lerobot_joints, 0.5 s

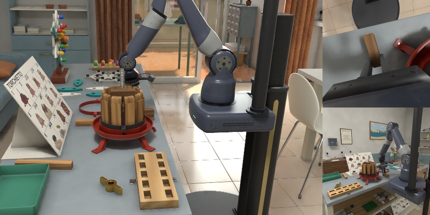R joints 3 42 104 -3 45 -6, 400 -25 49, -20 -2 -98, -10 100 0, 24. Torso joints 517. Base. Camera 493 1378 587, -13 -93 -35, -99 13 2
{"j1.pos": 3.0, "j2.pos": 41.8, "j3.pos": 104.3, "j4.pos": -2.7, "j5.pos": 45.2, "j6.pos": -6.4, "grip.pos": 22, "t1.pos": 516.9, "forward.pos": 0.0, "left.pos": 0.0, "turn_left.pos": 0.0}

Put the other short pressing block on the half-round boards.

{"j1.pos": 2.3, "j2.pos": 27.7, "j3.pos": 98.6, "j4.pos": -1.5, "j5.pos": 64.9, "j6.pos": -5.5, "grip.pos": 0, "t1.pos": 517.0, "forward.pos": 0.0, "left.pos": -0.1, "turn_left.pos": 0.0}
